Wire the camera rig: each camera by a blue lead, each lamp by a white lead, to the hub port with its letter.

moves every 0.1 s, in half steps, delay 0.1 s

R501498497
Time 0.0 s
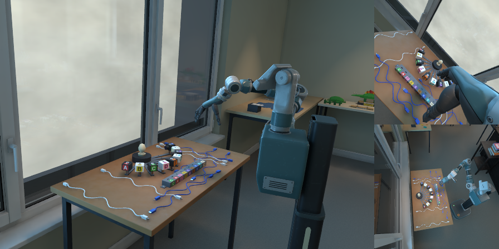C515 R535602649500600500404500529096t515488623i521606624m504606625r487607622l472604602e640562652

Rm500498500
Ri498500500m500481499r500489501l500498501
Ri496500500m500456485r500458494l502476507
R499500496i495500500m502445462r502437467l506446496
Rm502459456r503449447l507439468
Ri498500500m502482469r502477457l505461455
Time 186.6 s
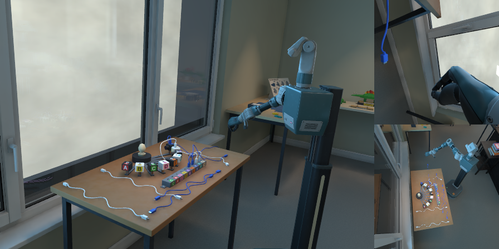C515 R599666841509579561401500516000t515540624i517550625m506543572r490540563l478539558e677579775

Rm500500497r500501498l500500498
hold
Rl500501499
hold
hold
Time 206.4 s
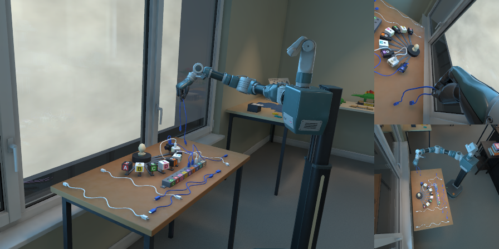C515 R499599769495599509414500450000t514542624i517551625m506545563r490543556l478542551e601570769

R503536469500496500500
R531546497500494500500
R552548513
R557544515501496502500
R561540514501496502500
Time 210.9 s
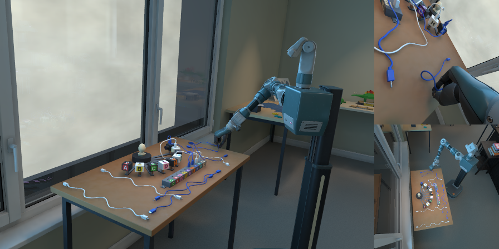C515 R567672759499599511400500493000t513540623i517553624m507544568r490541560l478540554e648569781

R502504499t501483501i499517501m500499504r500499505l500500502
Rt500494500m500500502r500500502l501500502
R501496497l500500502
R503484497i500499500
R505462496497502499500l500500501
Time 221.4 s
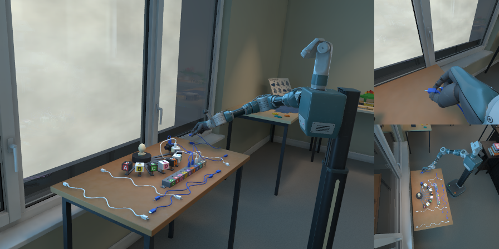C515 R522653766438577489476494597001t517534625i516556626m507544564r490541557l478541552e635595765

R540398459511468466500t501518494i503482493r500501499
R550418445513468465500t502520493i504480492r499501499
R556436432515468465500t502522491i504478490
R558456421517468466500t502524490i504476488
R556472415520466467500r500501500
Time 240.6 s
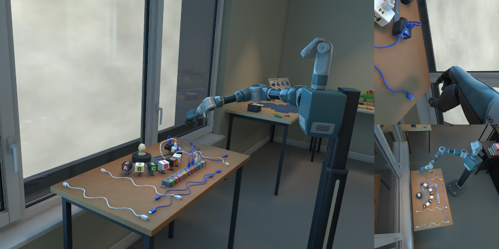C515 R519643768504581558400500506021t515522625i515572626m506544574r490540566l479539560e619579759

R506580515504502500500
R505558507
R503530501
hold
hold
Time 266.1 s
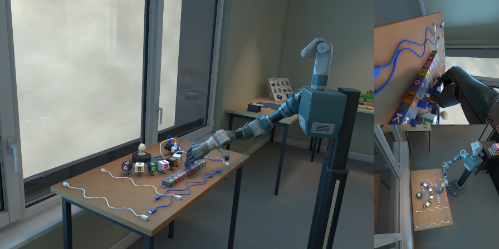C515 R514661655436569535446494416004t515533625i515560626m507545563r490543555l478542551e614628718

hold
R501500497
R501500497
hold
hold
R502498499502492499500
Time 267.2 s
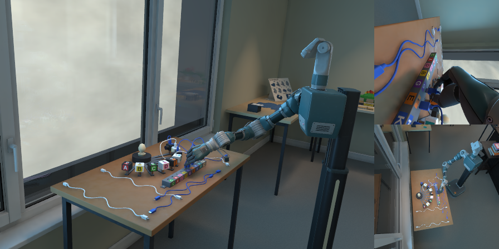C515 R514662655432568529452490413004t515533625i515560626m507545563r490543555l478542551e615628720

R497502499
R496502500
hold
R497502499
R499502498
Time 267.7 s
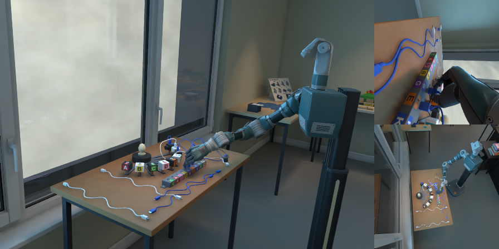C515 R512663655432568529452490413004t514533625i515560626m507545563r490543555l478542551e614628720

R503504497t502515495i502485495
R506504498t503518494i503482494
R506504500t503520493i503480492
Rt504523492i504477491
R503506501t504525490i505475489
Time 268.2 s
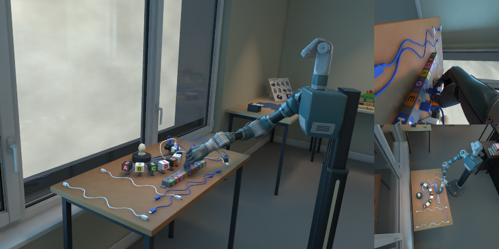C515 R513663655432568529452489413004t514534624i515560626m507545563r490543555l478542551e614628720

Rt504527489i505473488
hold
hold
Rt505533485i506466483
R503508501501502497500t506535483i506465481
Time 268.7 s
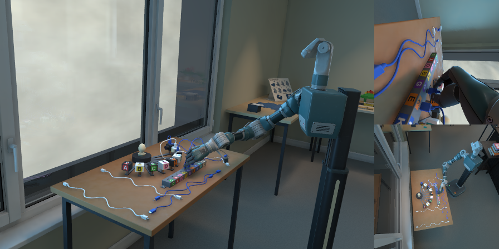C515 R513663655432568529452489413003t513535624i516560626m507545563r490543555l478542551e615628720

R501506504495502487500
R500504504487500477500i507464481
R498502505485500471500
R500502504484500470500
R501504504484500470500
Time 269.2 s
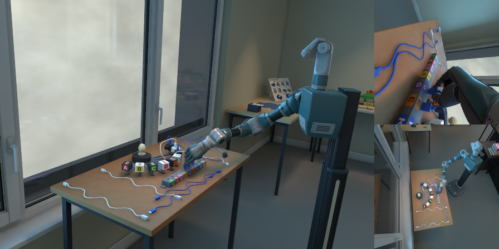C515 R513663655443579523451489414002t512535624i515560626m507545563r490543555l478542551e611624721

R501504504484502470500
R503504503484502470500e477470500
R503506501485500471500
R503508503490500480500
R505512502
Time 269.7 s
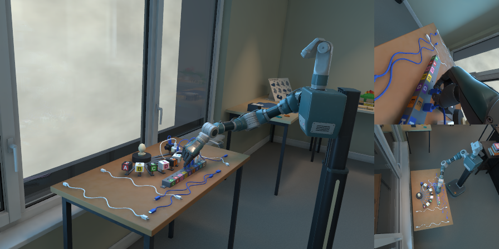C515 R513663655464593511448490415002t510536624i515560626m507545563r490543555l478541551e605616722

R507516502
R505520502
R504522505
R502524506
R505526507
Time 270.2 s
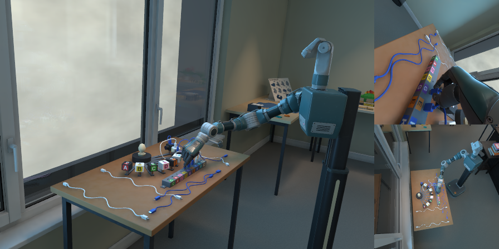C515 R513664655465593510448489415002t510536623i515561626m507545563r490543555l478541551e605616721

R507526508
R511526507
R510526505
R510526503
R506526500
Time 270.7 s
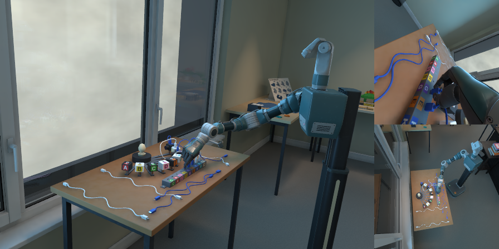C515 R513664655465593509448489415001t509537623i515561626m507545563r490543555l478541551e605616722

R504526500
R501526502
R502526506
hold
hold
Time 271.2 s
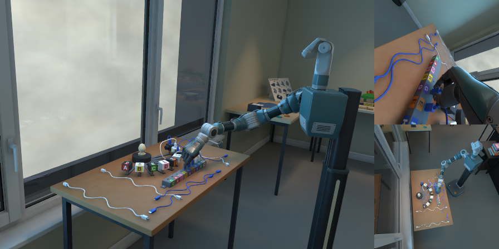C515 R513664655465593510448489415001t508537623i515561626m507545563r490543555l478541551e605616721

R507526506
hold
hold
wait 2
R504526505
R501526508
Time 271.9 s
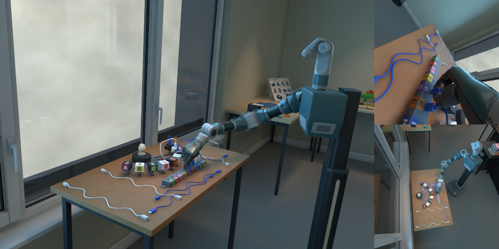C515 R513664655465593509448489415001t508537623i515561626m507545563r490543555l478541551e605616721

R504526509
R508526510
R512526508
R512526504
R509526501
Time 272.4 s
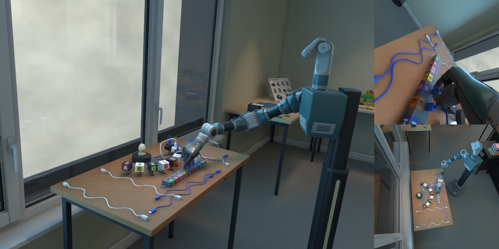C515 R513664655465593509448489415001t508537623i515561626m507545563r490543555l478541551e605616722

R506526498
R502526499
R498526501
R500526504
R503526507
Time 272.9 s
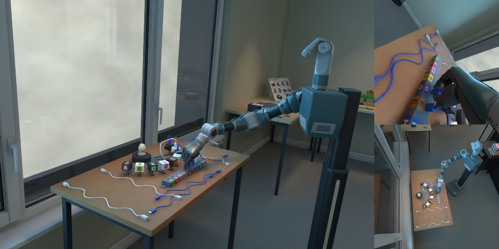C515 R513665655465593510448489416001t508537623i515561626m507545563r490543555l478541551e605616721

R507524508
hold
hold
hold
R508526505
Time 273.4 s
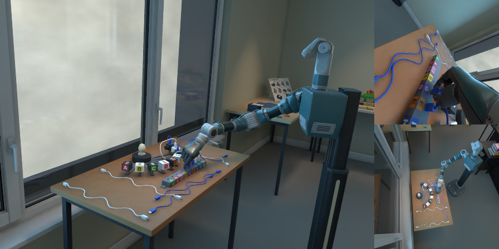C515 R513665655465593509448489415001t508537623i515561626m507545563r490543555l478541551e605616721

R507526506
R503526507
R499526509
R504526511
R509526512
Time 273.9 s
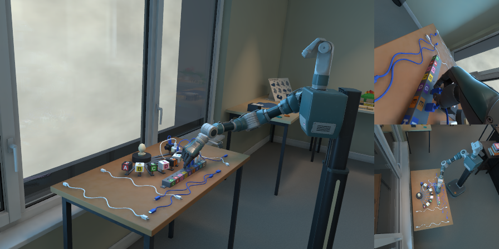C515 R512665655465593509448489415001t508537623i515561626m507545563r490543555l478541551e605616721

R514526510
R515526505
R511526500
R506524498
R499524498
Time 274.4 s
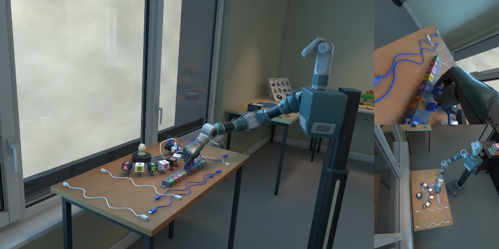C515 R514665655465593509448489415001t508538623i515561626m507545563r490543555l478541551e606617722

R496524501
R498524505
R501524508
R505524509
R509524507
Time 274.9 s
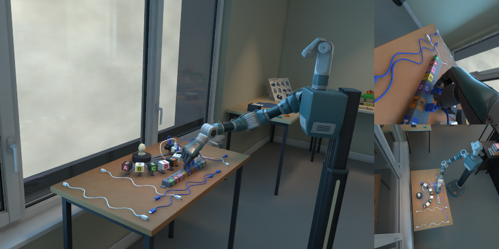C515 R513665655465593510448489415001t508538623i515561626m507545563r490543555l478541551e605616721

hold
hold
hold
R506522504503506497500t512539479i509456474
R506520504503512497500t513540477i510455472
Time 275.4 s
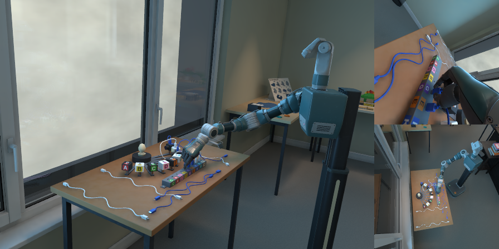C515 R513665655465593509448489415001t508538623i515561626m507545563r490543555l478541551e605617721

R505518502503516497500t513540477
R503516503503516497500i510454471
R503516503501514497500
R503516503501510497500
hold
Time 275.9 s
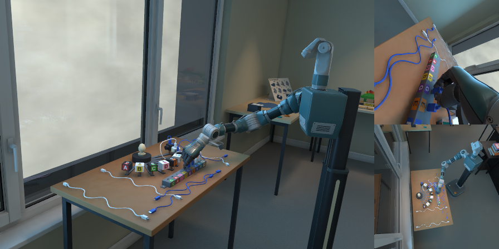C515 R513665655467593513438489422000t506540622i516562626m507545563r490543555l478541551e606619720

hold
hold
hold
hold
hold
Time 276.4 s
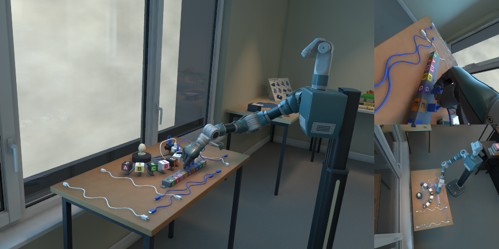C515 R513665655467593514437489423000t506540622i516563626m507545563r490543555l478541551e606619719

hold
hold
R507518506
R507520508
R508522510
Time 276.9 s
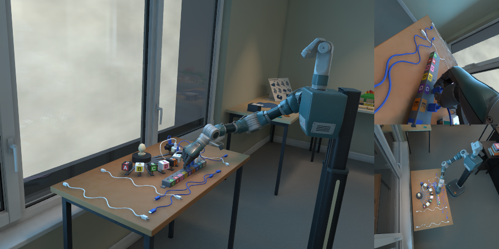C515 R513665655467593514437489423000t506541621i516563626m507545563r490543555l478541551e606619720

R505524509
R504524509
R502526510
R504526511
R506526511
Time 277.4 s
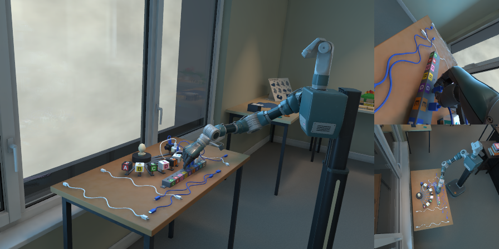C515 R513666656467593513437488423000t506543620i516565626m507545563r490543555l478541551e607619720

R508524510
R509524507t514533481
R506524504
R503524503
R501522504
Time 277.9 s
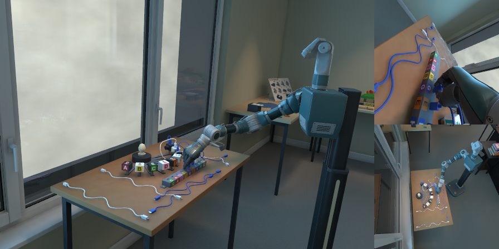C515 R514666656467593513437488423000t505547619i515568627m507545563r490543556l478541551e607620720

R500522506
R501522508
R502522510
R504522509
R505522509
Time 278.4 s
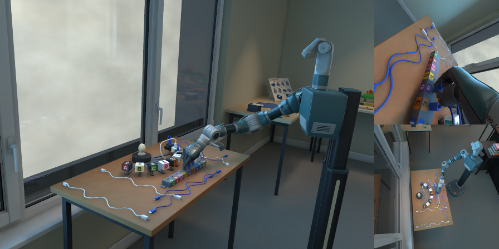C515 R513666656467593514437489423000t504547619i516568627m507545563r490543556l478541551e607620720

hold
hold
R504516505t515527485i509449473
R503510503t514523488i508453477
R502504499t513521490i507455480
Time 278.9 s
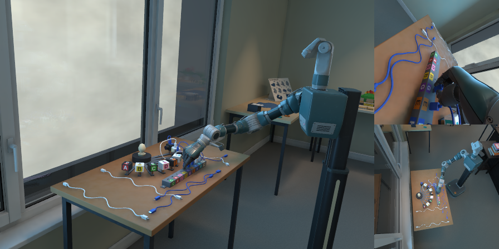C515 R514666656467593514437489423000t505547619i516568627m507545563r490543556l478541551e607620720

R502496499t513519492i507458482
R502486499t512518492i506460483
R502476499501502497500i506462484e491484505
R500462494495510491500t512522490i506465485
R497454486486518484500t511518494i503475491
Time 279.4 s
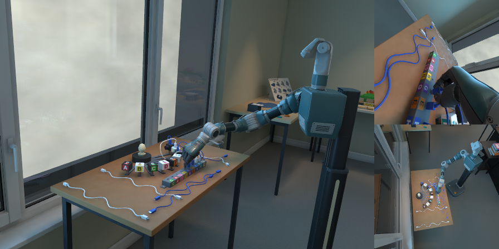C515 R513663656470594515435491424000t505538623i516561626m507545563r490543555l478541551e606618720

R498464484482528479500t511511498i502484495m500500499
R501482487481534477500i497487495
R505492490479536478500t510510498i492489496
R507498491478538481500t505506498m500500501r500500501
R510504492476538481500t505496502i499504502m499498512r500497511l501498509
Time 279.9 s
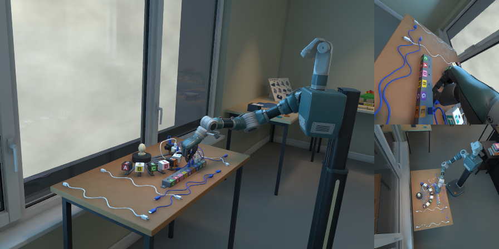C515 R514657652491600503416494446000t510543622i517550624m507545562r490543555l478541551e603616716

R512506491477538483500t506499502i500501501
R514506493475538486500
R516504492474538488500t503500500i500499500
R517506494475540490500t503511496i502489496m500501499r500501499l500500499
R514506493480534492500t502504499i500496499m500500497r500500497l500500497
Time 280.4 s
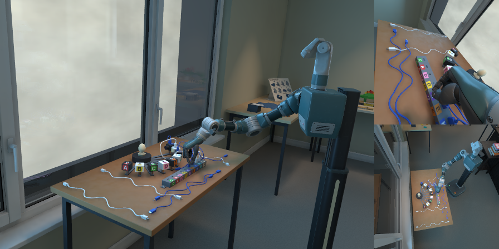C515 R517658650502598480402498480000t513540624i517552625m506543574r490540566l479539560e606622714

Ri500497499
Rm500500497r500500497l500500497
Rm500500497r500500497
R499494498503502501500t502503499r500500498
R495482498509506501500t502496500i500504501m500500501r500500501l500500501
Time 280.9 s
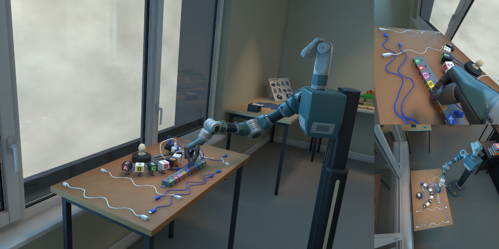C515 R518658649502597474400500491000t513541624i517551625m506544569r490540562l479540556e609625713

R485468499520508501500t502487500i499515501m500500504r500501503
R469454503532514501500t502482500i499519500m500500505r500501503l500500504
R456448508542518499500t500486500m500500502r500500502l501499503
R442452517546518498500i499508499m500500502r500500502l500500502
R438462523544516498500i499503500l500500501
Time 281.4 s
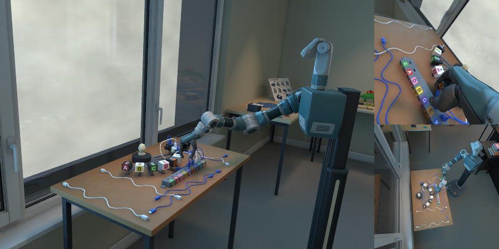C515 R510649652500600499400500503018t515524624i516570625m506543573r490540565l479539559e600616706

R449476523533512498500
R466488517522506500500e473450463
R485496510511502500500
hold
hold
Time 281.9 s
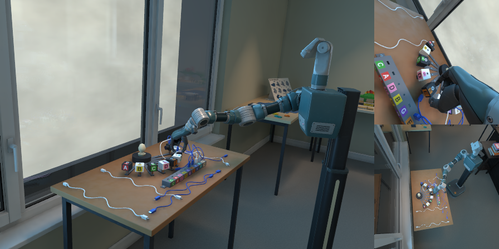C515 R500645657502598521401500510020t515522624i515572626m506543574r490541566l478539560e592602694

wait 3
R504500499
hold
hold
R504502500504492500500e498494507
R507506502506484500500e497492520
R511510502509474501500
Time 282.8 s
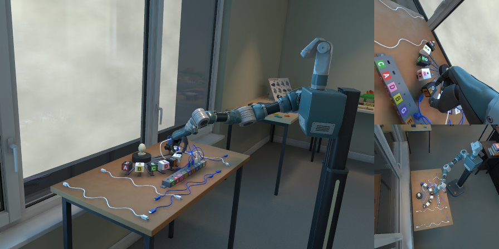C515 R500645657502598522400500508020t515522624i515572626m506543574r490541566l478539560e592602695

R514516503511466500500
R515520505513458500500
R515522505511454502500
R515524505511454502500
R515528505511454502500
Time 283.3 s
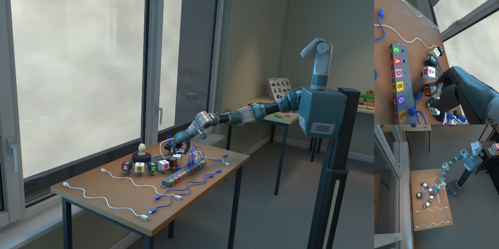C515 R503649659492595530403500476020t515522624i515572626m506543574r490541566l478539560e594605705

R512526504510454505500e515508539
R512528504508454505500
R510528505506458504500
R510526505503464503500e515516522
R508518504503472503500
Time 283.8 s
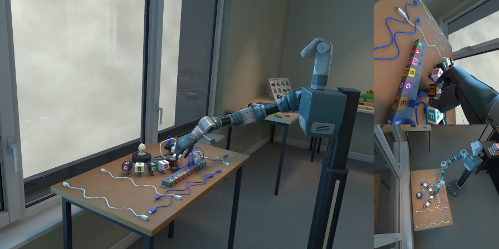C515 R505657661475591532421500439020t515522624i515572626m506543574r490541566l478539560e598608715

R505514502503478501500
hold
R501502497500496500500
hold
hold
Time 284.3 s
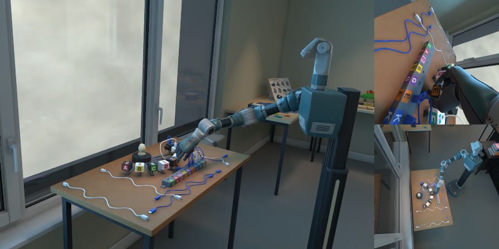C515 R506660662469591529432500427020t515522624i515572626m506543574r490541566l478539560e600609718

R504502500501492502500
R505508502501482502500
R502518506501470502500
R499530509503462503500
R495544510504462505500
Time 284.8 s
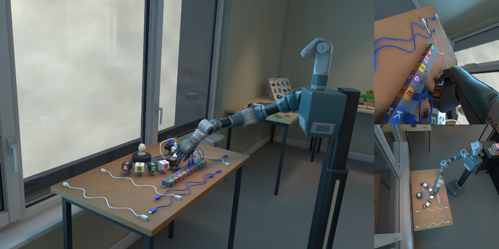C515 R506662662465590525441500419020t515522624i515572626m506543574r490541566l478539560e600609720

R492552512502468506500
R493540509501478504500
R496524506
R500510500501496502500
R502504499
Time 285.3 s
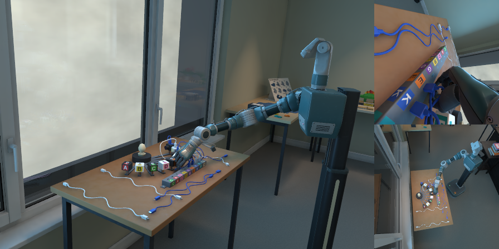C515 R503672665457588518462500408020t515522624i515572626m506543574r490541566l478539560e601611719

Rt501500501
hold
Rt501503500i500497500
Rt500507500i500494500
hold
Rt500505500i500494500
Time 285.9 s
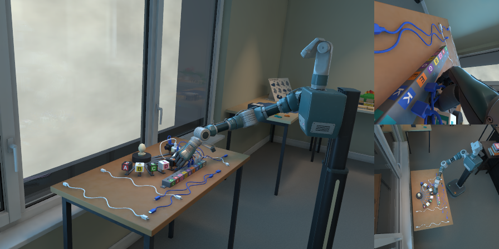C515 R503672665456588518462500407016t515525625i515569626m506543574r490541566l478539560e601611719

Rt500505500i500494500
Rt500505500i500494500
Rt500505500i500494500
Ri501493500
Rt501511497i502489497m500500499r500500499l500500499
